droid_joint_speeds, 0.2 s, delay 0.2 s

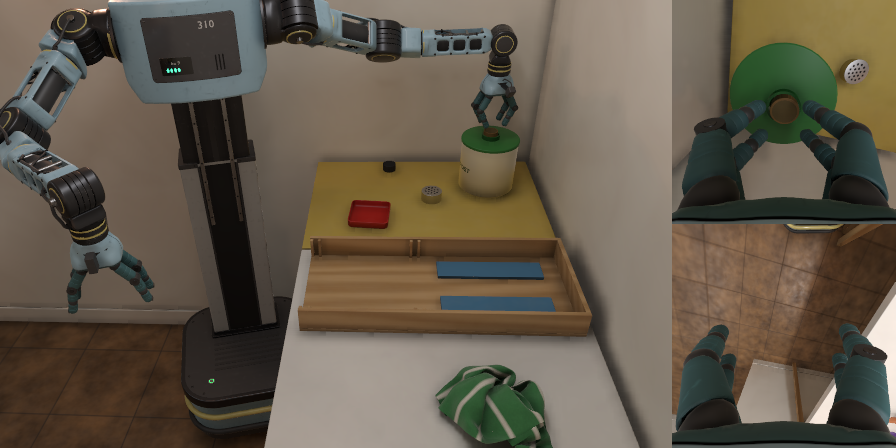R joints 58 30 -59 74 60 -94 -54, 552 -194 220, 0 0 -100, 0 100 0, 112, tips 19 -66 131, 19 66 131, -19 66 131, -19 -66 131. L joints -46 51 78 52 55 -92 16, 30 768 214, 0 0 -100, 1 -100 0, 37, tips 19 27 131, 19 -27 131, -19 -26 131, -19 27 131. Torso joints 823. Base. Camera 1435 85 928, -81 13 -57, 19 98 -4

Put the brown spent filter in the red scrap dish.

[0.00, 0.00, 0.00, 0.00, 0.00, 0.00, 0.00, 0.00, 0.000, 0.000, 0.000, 0.000, 0.000, 0.000, 0.000, 0.000, 0.000, 0.000, 0.000, 0.000, 0.11, -0.02, -0.14, -0.11, -0.02, 0.14, -0.04, 0.67, 0.000, -0.005, 0.000, 0.000, 0.006, 0.000, 0.000, 0.007, 0.000, 0.000, 0.000, 0.000, 0.000, 0.000, 0.000, 0.00]
